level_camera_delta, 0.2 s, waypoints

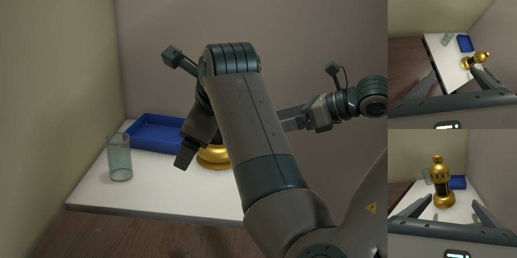R 123 599 1187, -89 36 27, 36 19 92, 128. L -15 477 919, -20 72 66, 44 -54 72, 110. Base. Camera 675, -2 45 89, 100 4 0

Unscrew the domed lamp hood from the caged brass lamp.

R497506488506495499500 L507489540474556541500 B500500500
